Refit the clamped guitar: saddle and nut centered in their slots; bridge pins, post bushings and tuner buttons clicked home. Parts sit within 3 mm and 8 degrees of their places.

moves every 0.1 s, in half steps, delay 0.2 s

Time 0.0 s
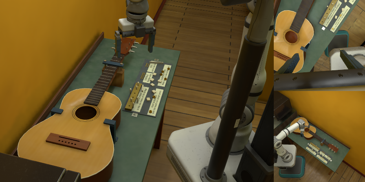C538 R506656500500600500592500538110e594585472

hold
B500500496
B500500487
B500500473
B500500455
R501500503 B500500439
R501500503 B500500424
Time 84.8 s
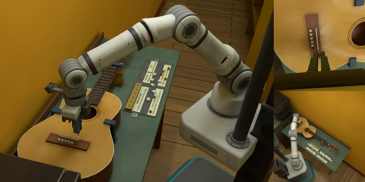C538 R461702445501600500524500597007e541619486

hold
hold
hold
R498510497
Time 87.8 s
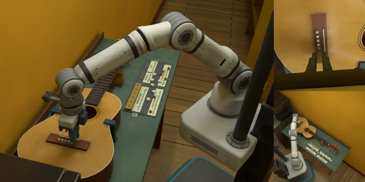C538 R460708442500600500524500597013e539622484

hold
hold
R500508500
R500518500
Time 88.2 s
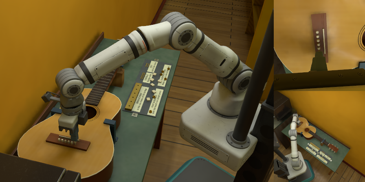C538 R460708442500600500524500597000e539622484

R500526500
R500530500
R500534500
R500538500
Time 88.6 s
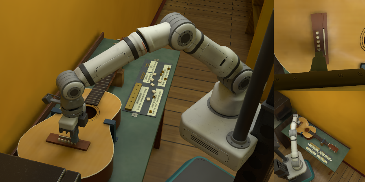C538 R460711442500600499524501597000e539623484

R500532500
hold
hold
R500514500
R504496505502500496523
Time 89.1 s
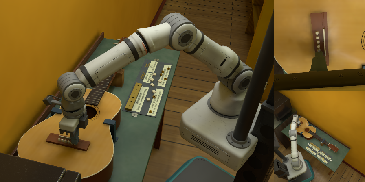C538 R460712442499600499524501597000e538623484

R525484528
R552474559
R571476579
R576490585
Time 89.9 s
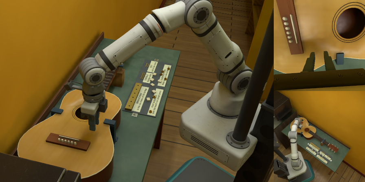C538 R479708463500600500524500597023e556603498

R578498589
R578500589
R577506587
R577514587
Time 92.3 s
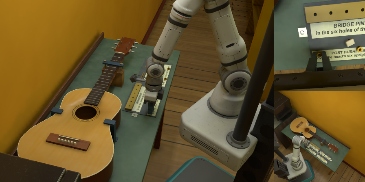C538 R528740519501600500524500597012e565595520

R500482500
R497466505
R485452530
R472444561
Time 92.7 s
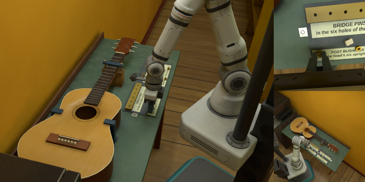C538 R528736520501600500524500597012e568593520

R462442581
R462444587
R460446588
R461446590
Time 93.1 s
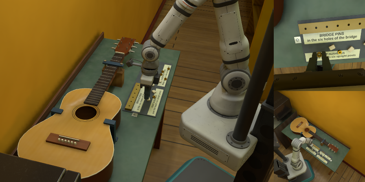C538 R521725534501600499524501597012e576591525

R460446591
R461446590
R460452591
R458458592
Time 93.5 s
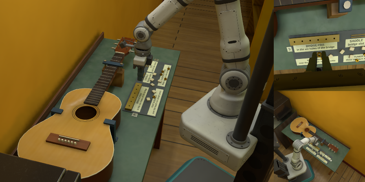C538 R513714552501600499524501597012e577591531

R456470596
R454482600
R454492603
R454498603
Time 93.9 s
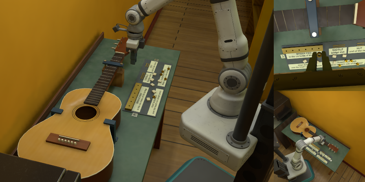C538 R504707572501600499524501597012e572594538

R456500602
R456502602
R456502599
R458500595
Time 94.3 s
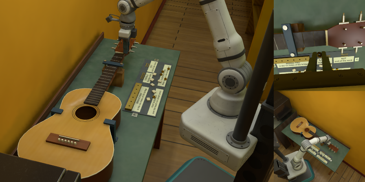C538 R494707593501600499524501597012e562601550

R467500575
R477500549
R489500522
hold
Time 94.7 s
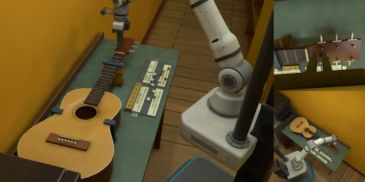C538 R488708608501600499524501597012e556609559

hold
hold
R500508500
R500518500
R500522500
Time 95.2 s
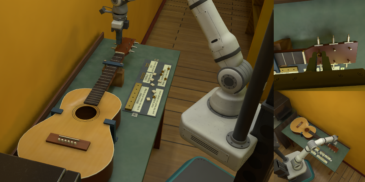C538 R487708609500600500524500597012e555610559

R502520499
R502518499
R500520500
hold
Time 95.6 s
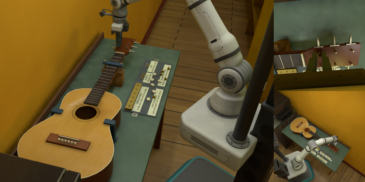C538 R487712609500600500524500597012e554611560

hold
hold
R500508500
R502516499
R502524499
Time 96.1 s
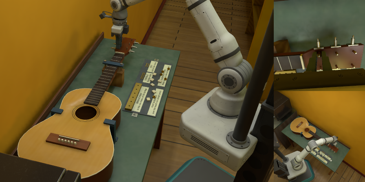C538 R487714609500600500524500597012e554611560

R502532499
R502540499
R502544499
hold
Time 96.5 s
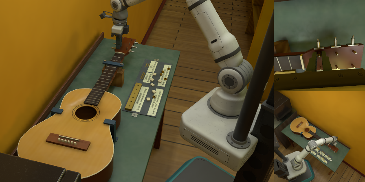C538 R487714609499600500524500597012e553612561

hold
R502528499
R503516500
R503504500
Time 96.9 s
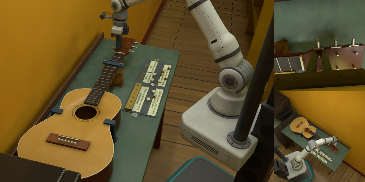C538 R487715609499600500524500597012e553612561

R503494500
R503492500
hold
hold
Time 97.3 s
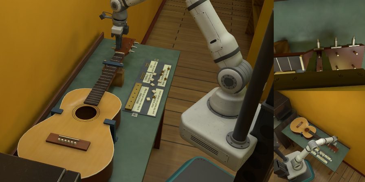C538 R487715609500600500524500597012e554612560

R503490500500500500510
R503490500500500500509
hold
hold
hold
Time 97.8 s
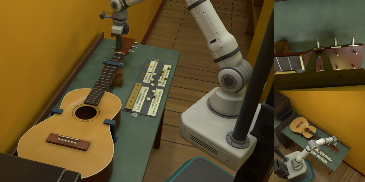C538 R487713609500600500524500597021e554611560

hold
R500492500
R502474499
R524468498500500500503
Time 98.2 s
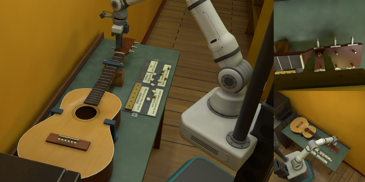C538 R487713609500600500524500597021e554611560

R563474496
R599488496
R613494494
R615504493
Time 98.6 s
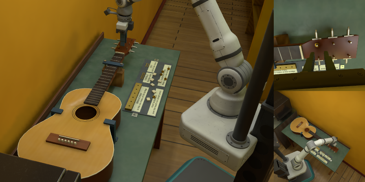C538 R498708609500600500524500597024e562604557

R613516492
R609532492
R603548495
R599558496
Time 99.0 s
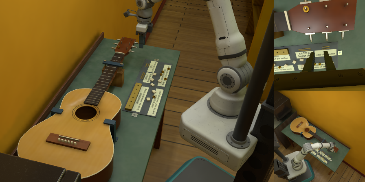C538 R521711607500600500524500597024e575597554

R596562495
R595562494
R595564494
R577566495
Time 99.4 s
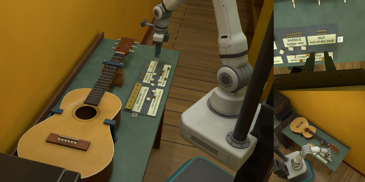C538 R541723606500600499524501597024e581596556

R549568497
R522560498
R507544499
R503524500
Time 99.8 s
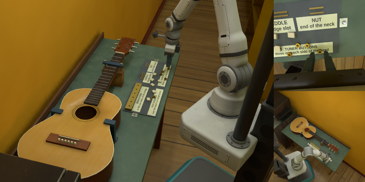C538 R553737605500600499524501597024e580599563

R500510500
hold
hold
hold
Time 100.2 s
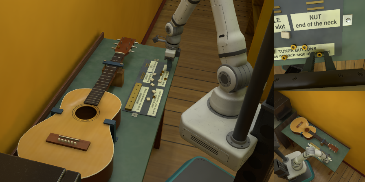C538 R553740605500600500524500597024e579601565

R500500500500500500476
hold
hold
hold
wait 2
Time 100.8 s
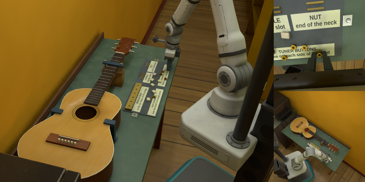C538 R553740606500600500524500597012e579601565

R500490500
R498474501
R481452505
R452436510
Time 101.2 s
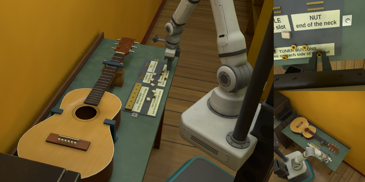C538 R553738606500600500524500597012e580600564

R428428516
R418426519
R415426522
R414426520
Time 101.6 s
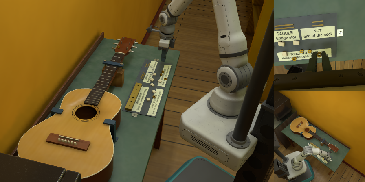C538 R540724609500600500524500597012e579597558

R411434520
R405444522
R397460525
R393478526
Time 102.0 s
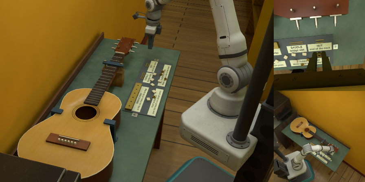C538 R522710613500600500524500597012e574598557

R392492528
R390498526
R405500522
R431500516
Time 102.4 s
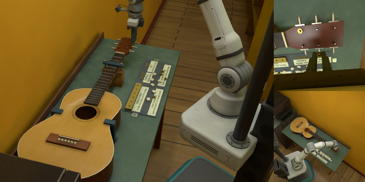C538 R500707618501600499524501597012e562607562

R462500510
R485500504
hold
R500498500
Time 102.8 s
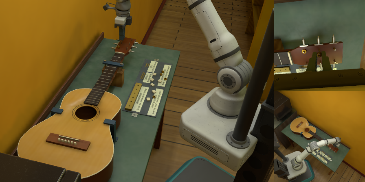C538 R490708620500600499524501597012e556613565

hold
hold
R500510500
R500518500
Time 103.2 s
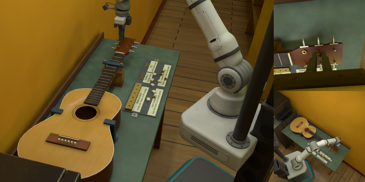C538 R489708620500600499524500597012e556613565

R500522500
R500518500
R502520499
R500520500
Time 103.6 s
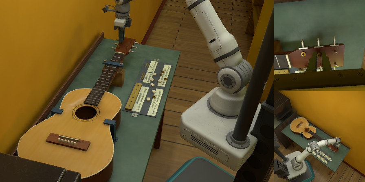C538 R489711620500600499524500597012e555614566

R500514500
hold
hold
R500508500
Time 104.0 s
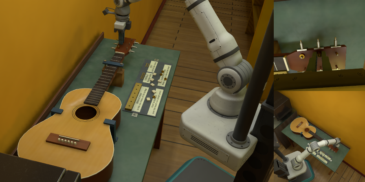C538 R489714620500600500524500597012e554615566

R500516500
R502524499
R502532499
R502538499499498498500
R500542500
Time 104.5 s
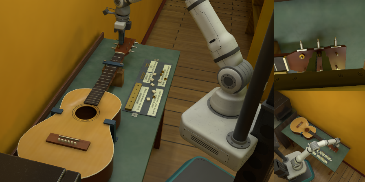C538 R490714620499600500524500597012e554615566

R500542500
R500540500
R500530500
R500518500
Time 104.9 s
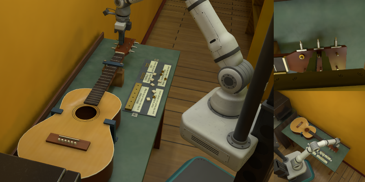C538 R490715620499600500524500597011e554615567

R500506500
R500494500
R500492500
hold
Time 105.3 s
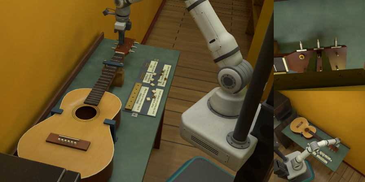C538 R490715620500600500524500597011e554615566

hold
R500492500500500500510
hold
hold
hold
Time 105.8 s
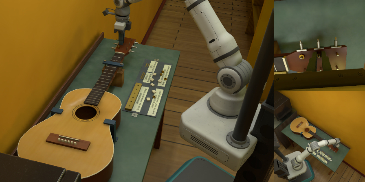C538 R489714621500600500524500597017e554614566

R502492499
R503474498
R522466485500498500500
R557476462500494500500
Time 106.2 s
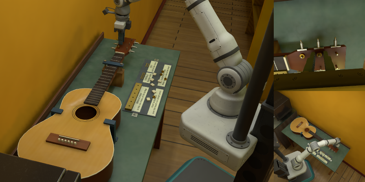C538 R490712620500600499524500597021e555613565

R586486444500492500500
R599494434500492500500
R599504434500494500500
R599514434499492498500
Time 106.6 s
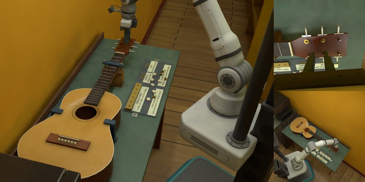C538 R502708612500600500520500598021e566602557

R595526437499492498500
R589544439499492498500
R585556443500492500500
R583562444500492500500
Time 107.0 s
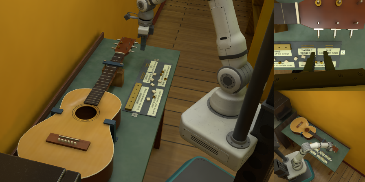C538 R522711599500600500515500599021e577595549

R583564444499492498500
R582566445499492498500
R569568455500494500500
R546570471500496500500
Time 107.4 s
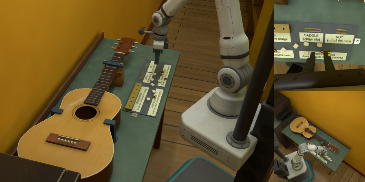C538 R539724588500600499509501600021e581593547

R522562485
R506546495
R502526499
hold
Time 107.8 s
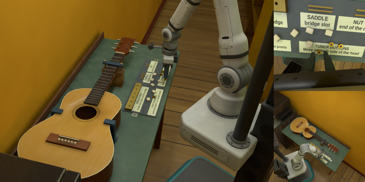C538 R547737582500600499506501600021e577596552

R498502501
hold
hold
R500500500500500500478
hold
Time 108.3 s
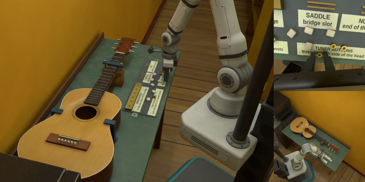C538 R547740582500600500507500600021e576597553

hold
hold
hold
hold
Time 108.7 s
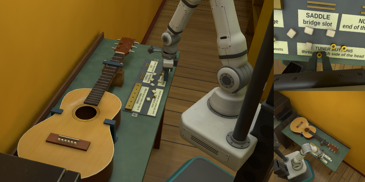C538 R547740582500600500506500600012e576597553

R500492500
R500476500
R487456513
R467442532500504500500
R446436548500506500500
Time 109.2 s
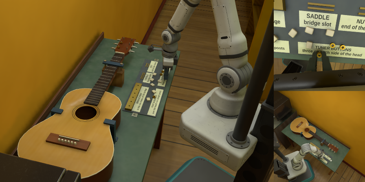C538 R546735583500600500507500600012e579595551

R435434557500506500500
R433434561500506500500
R432436562500508500500
R432440562500508500500
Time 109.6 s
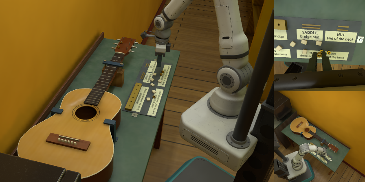C538 R534722594500600499511501599012e579594549

R430442563500506500500
R429450564500506500500
R424462568500506500500
R419478572501508502500
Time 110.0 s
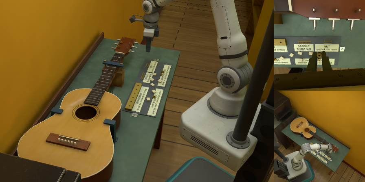C538 R520710607500600499516501599012e574597554

R419490575501508502500
R420498574501506502500
R420500574500506500500
R430502563500506500500
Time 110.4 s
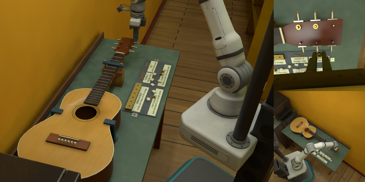C538 R503707622500600499520501598012e564607564

R449502545
R472500525501502502500
hold
R497498502
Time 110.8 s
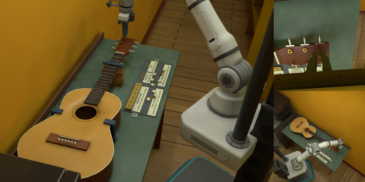C538 R492708632501600499523501597012e556617571

R500498500
hold
R500504500
R500512500
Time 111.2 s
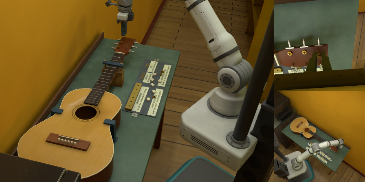C538 R492708632500600499523501597012e555617571

R502520499
R502520499
R502518499
R500520500
